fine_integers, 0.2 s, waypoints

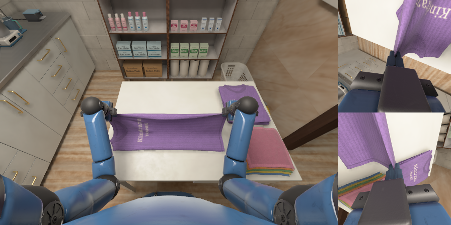R 545 -311 973, 43 0 -90, 90 0 43, 5. L 544 306 972, 43 0 -90, -90 0 -43, 5. Base. Head 0 55. Camera 102 0 1621, 57 0 -82, 0 -100 0
54532,-31117,97291,19696,19731,4500,473,54407,30576,97244,-19761,19705,-4446,462,0,0,0,-24,9595

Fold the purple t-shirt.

52578,-31111,98721,19271,19306,5113,627,52443,30581,98668,-19287,19228,-5142,347,-9,3,0,-29,9595
